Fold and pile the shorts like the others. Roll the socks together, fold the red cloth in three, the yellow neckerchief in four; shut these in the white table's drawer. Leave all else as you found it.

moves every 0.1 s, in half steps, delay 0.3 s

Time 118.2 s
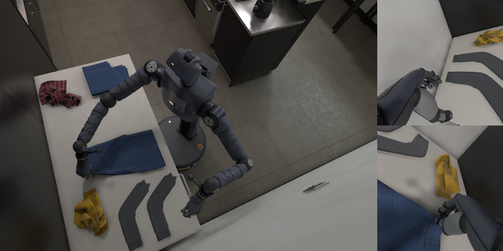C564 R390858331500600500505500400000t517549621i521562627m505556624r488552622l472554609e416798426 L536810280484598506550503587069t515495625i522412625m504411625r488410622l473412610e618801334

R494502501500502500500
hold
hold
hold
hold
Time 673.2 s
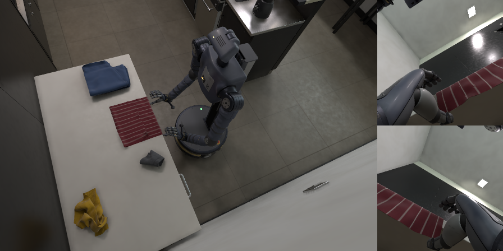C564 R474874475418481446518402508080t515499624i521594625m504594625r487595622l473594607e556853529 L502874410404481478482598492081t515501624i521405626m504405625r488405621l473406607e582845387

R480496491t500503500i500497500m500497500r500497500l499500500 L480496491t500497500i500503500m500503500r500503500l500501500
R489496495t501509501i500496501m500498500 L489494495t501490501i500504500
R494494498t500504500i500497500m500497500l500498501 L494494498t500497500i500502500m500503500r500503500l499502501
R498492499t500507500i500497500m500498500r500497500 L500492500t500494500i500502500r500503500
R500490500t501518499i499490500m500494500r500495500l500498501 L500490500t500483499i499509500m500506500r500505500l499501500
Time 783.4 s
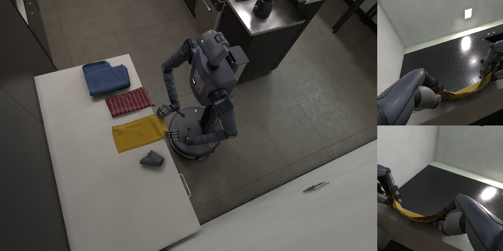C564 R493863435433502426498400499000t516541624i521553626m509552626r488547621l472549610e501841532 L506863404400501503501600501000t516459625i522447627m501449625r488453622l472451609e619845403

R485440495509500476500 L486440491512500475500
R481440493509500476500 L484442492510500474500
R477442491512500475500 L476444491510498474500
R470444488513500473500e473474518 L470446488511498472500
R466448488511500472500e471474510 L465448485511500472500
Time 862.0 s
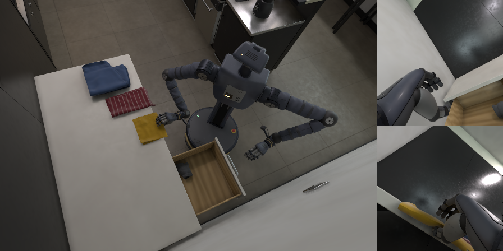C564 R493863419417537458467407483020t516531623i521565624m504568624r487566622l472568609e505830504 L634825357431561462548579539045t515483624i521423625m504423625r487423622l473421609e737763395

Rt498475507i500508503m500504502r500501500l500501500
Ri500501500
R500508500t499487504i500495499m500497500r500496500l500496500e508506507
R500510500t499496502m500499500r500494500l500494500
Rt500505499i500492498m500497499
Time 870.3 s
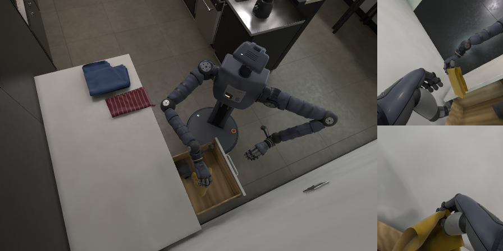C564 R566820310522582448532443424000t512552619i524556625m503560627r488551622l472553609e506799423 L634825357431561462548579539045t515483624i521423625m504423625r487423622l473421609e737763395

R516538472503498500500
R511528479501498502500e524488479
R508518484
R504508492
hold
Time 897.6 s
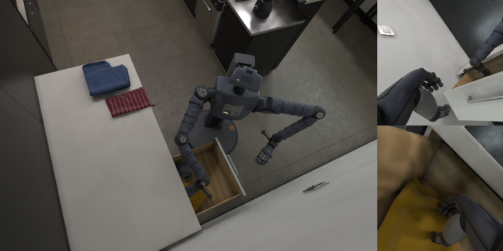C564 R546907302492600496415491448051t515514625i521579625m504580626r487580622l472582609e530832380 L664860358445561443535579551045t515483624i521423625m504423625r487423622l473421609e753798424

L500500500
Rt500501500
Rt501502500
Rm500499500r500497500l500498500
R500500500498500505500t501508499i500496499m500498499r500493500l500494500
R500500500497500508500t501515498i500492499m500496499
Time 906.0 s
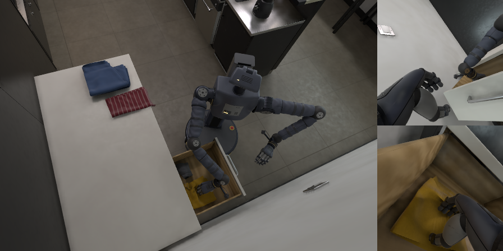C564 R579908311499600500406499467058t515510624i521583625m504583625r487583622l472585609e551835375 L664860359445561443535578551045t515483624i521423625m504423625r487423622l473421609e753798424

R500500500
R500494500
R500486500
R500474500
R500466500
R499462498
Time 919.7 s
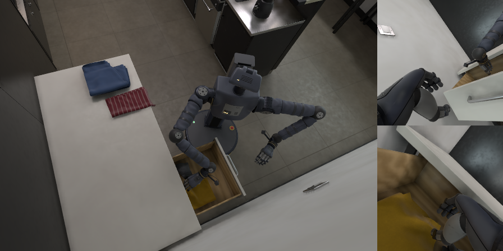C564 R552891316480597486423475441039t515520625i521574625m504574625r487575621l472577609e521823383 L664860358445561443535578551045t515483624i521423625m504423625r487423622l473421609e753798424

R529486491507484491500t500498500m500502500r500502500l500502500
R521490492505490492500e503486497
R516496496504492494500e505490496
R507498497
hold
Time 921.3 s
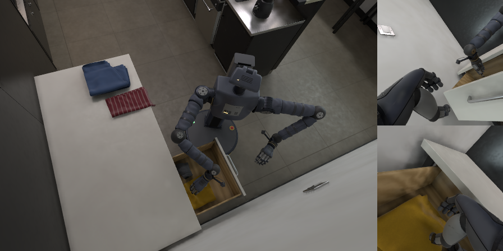C564 R564886311495600495426493433058t515511625i521583625m504583625r487583621l472586610e524820381 L664860358445561443535578551045t515483624i521423625m504423625r487423622l473421609e753798424

R498520488503518497500t500496500i500504500m500504500r500504500l500503499
R498522490503516497500t500495500i500504500m500504500r500504500l500504498
R497524493501514497500t500496500i500504500m500504500r500504500l500505498
R498524494499512498500t500495500i499504500m500504500r500504500l500505498
R499526496499510498500i499503500m500504500r500504500
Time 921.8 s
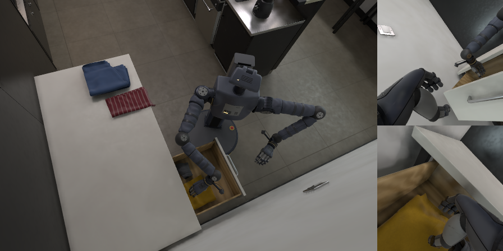C564 R563891307498600500415498448070t515504625i522590625m504590625r487590621l473590609e532824378 L664860358445561443535578551045t515483624i521423625m504423625r487423622l473421609e753798424

R501528497500508500500i500502500m500502500r500502500
R500536500500506500500
R500540500500504500500e515516499
R500538500500504500500
R500534500
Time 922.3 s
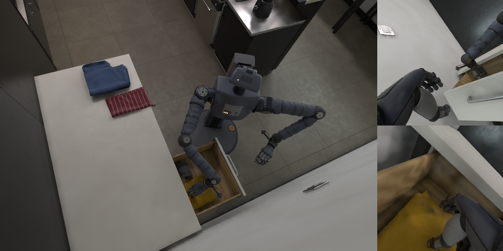C564 R563899307499600500411499455080t515499625i521594625m504594625r487595621l473594608e536829377 L664860358445561443535578551045t515483624i521423625m504423625r487423622l473421609e753798424

R500528500
R500520500
R497510499
R494504496
R492500495
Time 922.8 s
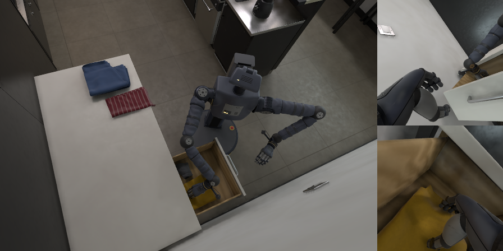C564 R563907306499600500410499457080t515499625i521594625m504594625r487595621l473594607e539832377 L664860358445561443535578551045t515483624i521423625m504423625r487423622l473421609e753798424

R489500494m500501500
R486500491
R485500489
R484500487
R484500487500498500500
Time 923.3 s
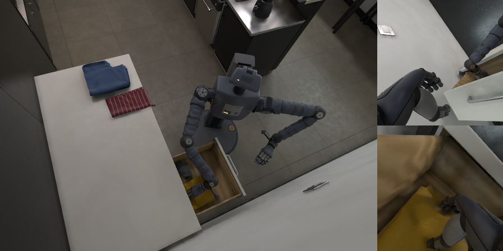C564 R561908305499600500410499457080t515499625i521594625m504594625r487595621l473594607e539833378 L664860359445561443535579551045t515483624i521423625m504423625r487423622l473421609e753798424

R485500489
R483500489
R482500488
R484500487
R487500490
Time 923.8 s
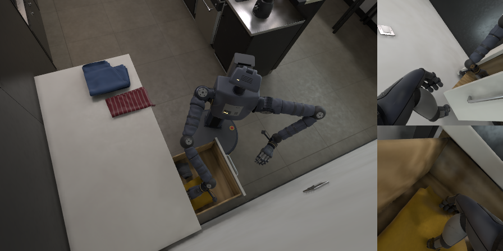C564 R557907302499600500410499456080t515499625i521594625m504594625r487595621l473594607e539833378 L664860359445561443535579551045t515483624i521423625m504423625r487423622l473421609e753798424

R488500492
R492500495
R494500496
hold
R499500498500498500500
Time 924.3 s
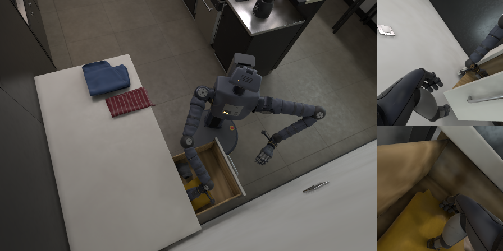C564 R553908299499600500410499456080t515499625i521594625m504594625r487595621l473594607e539833377 L664860359445561443535579551045t515483624i521423625m504423625r487423622l473421609e753798424

R500500500
hold
R500498500
R501490502
R503478503i500499500m500499500r500497500l500499500
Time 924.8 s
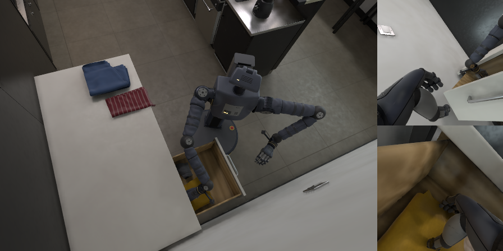C564 R553908299499600500411499455080t515499625i521594625m504594625r487595621l473594607e539833377 L664860358445561443535579551045t515483624i521423625m504423625r487423622l473421609e753798424

R508468503t500506500i500497500m500498500r500494500l500497501e492480497
R514464508498498501500t501514501i500493501m500496500e487476499
R526460518496492506500t500505500i500497500m500498500r500496500l499500500e481474501
R534458528494484511500t501514500i500491500m500494500r501500500l499502499e478470500
R536460531492480514500t500496499i500500499m500497500r500501500l499503499e477474502
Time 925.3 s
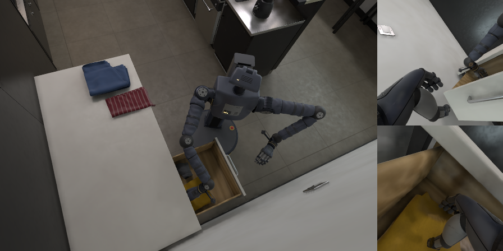C564 R554903299499600500411499455075t515502625i521592625m504593625r487590621l473589609e538831377 L664860358445561443535579551045t515483624i521423625m504423625r487423622l473421609e753798424

R527462532492478514500t500504499i500498500m500497500r500500501l499503499e474478506
R524464529492476512500t499493499i500503500r500499500e476478505
R521466526491476510500t500497500i500501500m500499500r500498500l499501500
R521466526491476510500
R516466526489474511500i500499500m500499500r500499500
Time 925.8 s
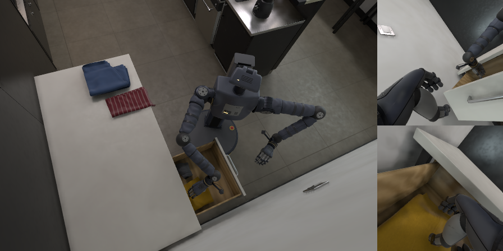C564 R562892306489599492420486442062t515511624i521586625m504588625r487589622l473589609e532824378 L664860358445561443535579551045t515483624i521423625m504423625r487423622l473421609e753798424

R516468524489470511500t500501500m500499500
R511470524489470511500t500501500r500498500l500499500
R509470524487468511500t500508500i500497500m500498500e469470514
R507472523487468509500t500501500i499500500m500499500l500498500
R505476519488470507500t500508500i500496500m500497500r500499500
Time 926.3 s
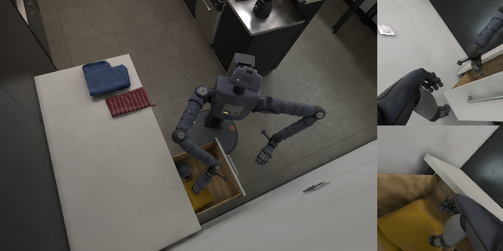C564 R567883312483596478439473426065t515507624i521587626m504587625r488587622l472589609e525818380 L664860359445561443535579551045t515483624i521423625m504423625r487423622l473421609e753798424

R501482515490474506500t500498500i500499500m500499500
R498488511493480505500m500499500
R498492507495486504500
hold
hold
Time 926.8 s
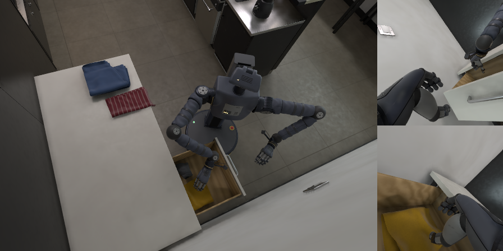C564 R568876317484591463464459416058t515511625i521584626m504584625r488585622l472587609e515812385 L664860358445561443535579551045t515483624i521423625m504423625r487423622l473421609e753798424

R500500500
R500496500 L500496500
R500486500e500482500 L500486500e500488500
R500472500e500468500 L500472500e501474502
R500458500e498460501 L501460502e500460500
R501450502e496454501 L501450502e497448499
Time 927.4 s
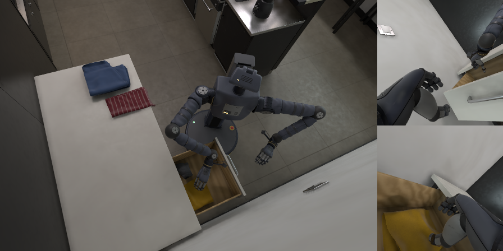C564 R568875318484591461467458416060t515510625i521584626m504584625r488585622l472587609e514812386 L664860358445561443535578551045t515483624i521423625m504423625r487423622l473421609e752798424

R500446500e498450501 L498446501e497444499
R498454501e498456501 L498454501e499452498
R500460500e498458501 L500460500e500460500
R500464500e500462500 L500462500e501464502
R500462500e498462501 L500460500e500462500
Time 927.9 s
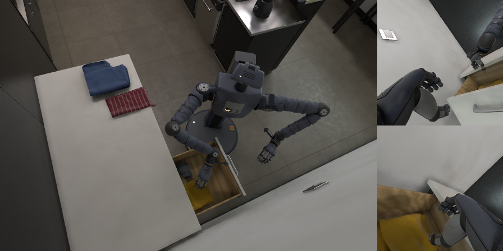C564 R568864317484591461467458416060t515510625i521584626m504584625r488585622l472587609e514801386 L664849359445561443535579551045t515483624i521423625m504423625r487423622l473421609e752786424

R500458500e498458501 L500458500e499456498
R500460500e500458500 L500462500e500462500
R501464502e500464500 L500464500e500466500
R501464502e498464501 L500462500e500464500
R500462500e498460501 L500462500e500462500
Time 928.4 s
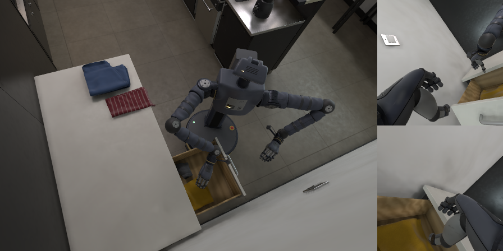C564 R568852317484591461467458416060t515510625i521584626m504584625r488585622l472587609e514788386 L664837358445561443535578551045t515483624i521423625m504423625r487423622l473421609e752773424

R498464501e498462501 L500464500e500464500
R500468500e500466500 L500468500e503470501
R500478500e502472499 L500478500e505484502
hold
hold
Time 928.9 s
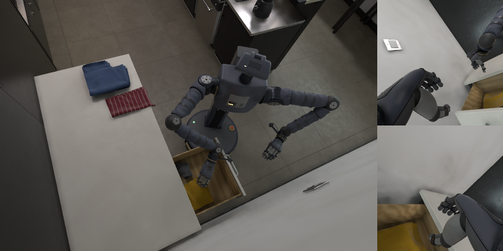C564 R568843318484591461467458416060t515510625i521584626m504584625r488585622l472587609e514780386 L664828358445561443535578551045t515483624i521423625m504423625r487423622l473421609e752765424

hold
hold
hold
B500500499
B500500493
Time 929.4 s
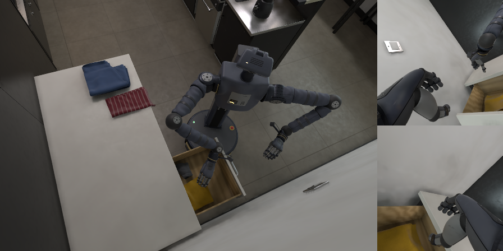C564 R568841318484591461467458416060t515510625i521584626m504584625r488585622l472587609e514777386 L664826358445561443535578551045t515483624i521423625m504423625r487423622l473421609e753763424

B500500482
B500500469
R496500500 B500500458
L496498500 B500500449
R496500502 B500500440
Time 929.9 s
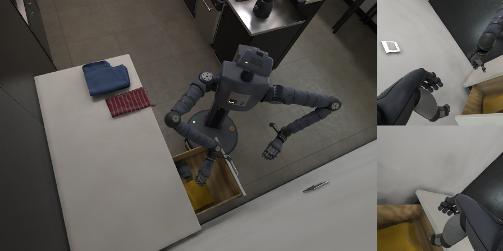C564 R561840320482591462463458417060t515510625i521584626m504584625r488585622l472587609e511777391 L659826356442561446537579550045t515483624i521423625m504423625r487423622l473421609e751763418

L498500501 B500500433
B500500427
B500500424
B500500421
B500500420
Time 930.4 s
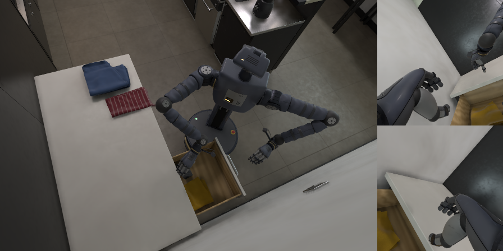C564 R533840335475591466447458426060t515510625i521584626m504584625r488585622l472587609e499777411 L636825351433561459546579541045t515483624i521423625m504423625r487423622l473421609e741764396

B500500421
B500500424
B500500428
B500500434
B500500442
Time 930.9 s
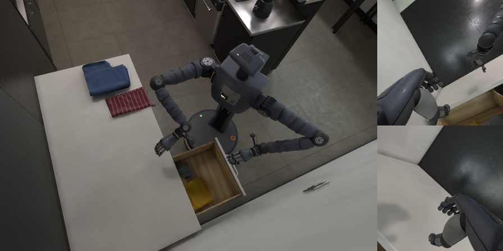C564 R499840365466591475428458445060t515510625i521584626m504584625r488585622l472587609e489777448 L603826350424561480556578526045t515483624i521423625m504423625r487423622l473421609e716764364

B500500451
B500500461
B500500472
R501498498 L503500499 B500500484
R502498496
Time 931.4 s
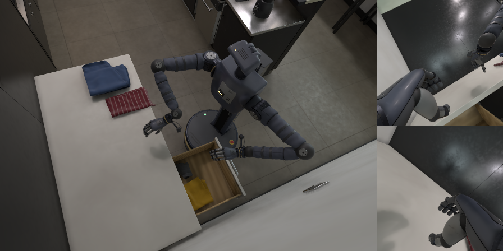C564 R480840394462591483418458462060t515510625i521584626m504584625r488585622l472587609e488777478 L578825357421561497561578513045t515483624i521423625m504423625r487423622l473421609e690764344

L503500499
R503500499
hold
hold
R502500512499500502500
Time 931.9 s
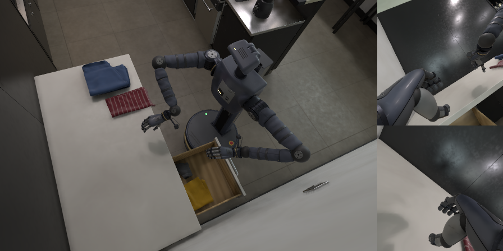C564 R478840399461591485416458465060t515510625i521584626m504584625r488585622l472587609e489777485 L574826358421561500561578511045t515483624i521423625m504423625r487423622l473421609e683763340

R503500523498500506500
R505502539496500509500
R507502551495500511500
R508506562494498515500
R511508572493498517500e498510551
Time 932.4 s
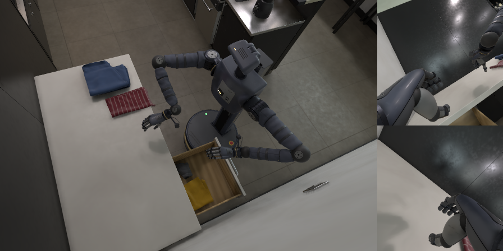C564 R478840403458589483418454466060t515510625i521584626m504584625r488585622l472587609e489778489 L574826358421561500561578511045t515483624i521423625m504423625r487423622l473421609e683763340

R511510576492500518500e499508549
R511510576492500518500e502518551
R512514575492500518500e506538563
R512514573492500518500e510548574
R512516573492500518500e518556580
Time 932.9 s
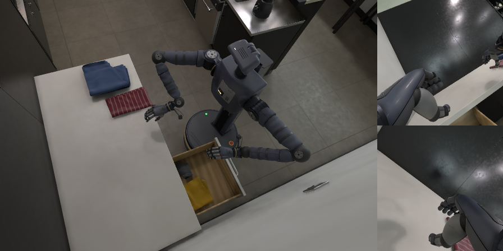C564 R480842420446581477425442468060t515509625i521584626m504584625r488585622l472587609e488780499 L574825358421561500561579511045t515483624i521423625m504423625r487423622l473421609e683763340

R512516573492498518500e526552583
R514516574492498518500e531546581
R515518572492500518500e533540575
R515522572492500518500e537538566
R518528571491500520500e539538562
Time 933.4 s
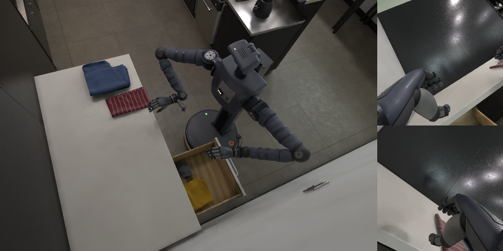C564 R484845441433568471438427473060t515509625i521584626m504584625r488585622l472587609e494794523 L574826359421561500561578511045t515483624i521423625m504423625r487423622l473421609e683763340

R520532570490500519500e539536556
R520534570490500518500e538530549
R517536568492500518500e536526544
R513538566492500518500e535528535
R510540563491500520500e534530528
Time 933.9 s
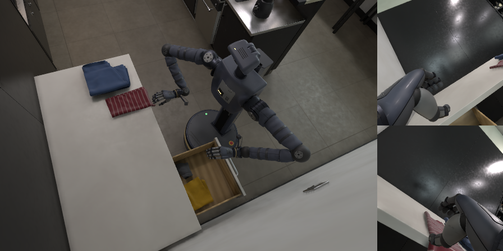C564 R488852460422553466451415479060t515509625i521584626m504584625r488585622l472587609e504803539 L574825359421561500561579511045t515483624i521423625m504423625r487423622l473421609e683763340

R505542561491500522500e533532520
R498544556491500522500e531536513
R495546552491500522500e533540510
R494542545491500520500e531540504
R493536536492502518500e526536500
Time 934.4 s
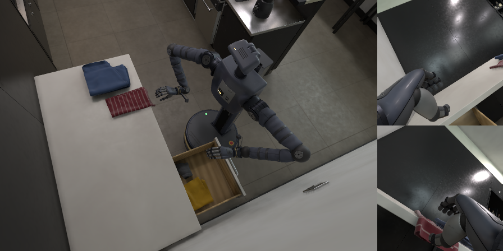C564 R490861475414536463467407486060t515509625i521584626m504584625r488585622l472587609e511810545 L574825359421561500561579511045t515483624i521423625m504423625r487423622l473421609e683763340

R493528525495502513500e521532496
R495520517496500509500e516522498
R496510509
hold
hold
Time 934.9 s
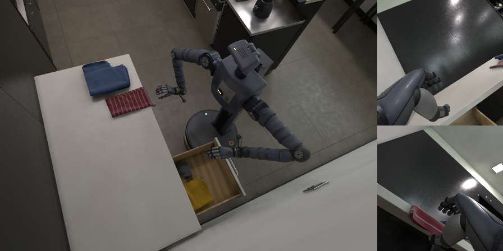C564 R488870485410519461483402492060t515509625i521584626m504584625r488585622l472587609e519819546 L574825359421561500561578511045t515483624i521423625m504423625r487423622l473421609e683763340

hold
R496498498498500504500i500501500
R490498498498500506500t500499500m500501500r500501500l500501500
R484496496496500509500i500501500e508510497
R480496496495502511500t500498500i500502500m500502500r500502500l500502500e512514498
R475496493495502513500r500501500e510516496
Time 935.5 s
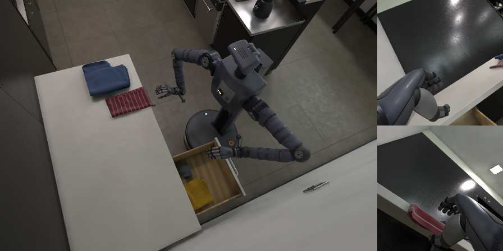C564 R487870486409516461485401494060t515509625i521584626m504584625r488585622l472587609e520821546 L574825359421561500561579511045t515483624i521423625m504423625r487423622l473421609e683763340

R469496491495500513500t500498500i500502500m500502500r500502500l500501500e509518493
R468496489495500513500t500498500r500501500e512520492
R468498489495500511500e513522490
R469500487495500511500e512522488
R469502487496500509500e513522486
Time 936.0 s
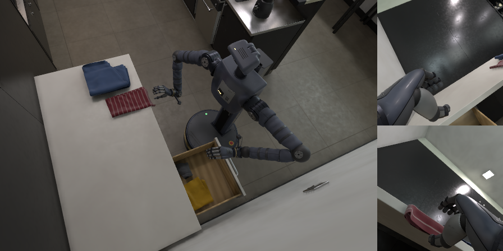C564 R481869484408504461496400498065t515507625i521587626m504587625r488587622l472589609e522825544 L574826358421561500561578511045t515483624i521423625m504423625r487423622l473421609e683763340

R471502487495500507500e513522484
R471500487497500507500e511520485
R472500488498500506500e504516484
R478502491498500504500
R483500495
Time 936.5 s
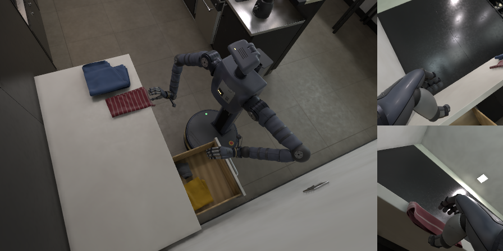C564 R472869480408494461505400503066t515506625i521587626m504587625r488588622l472589609e525830541 L574825358421561500561579511045t515483624i521423625m504423625r487423622l473421609e683763340

R489500495499500502500t500501500
R493498497499500502500
R498496499498500504500r500499500l501499500
R502494501498500504500t500505500i500497500m500498500
R502492501498500504500t500502500i500498500m500497500r500498500l500498500
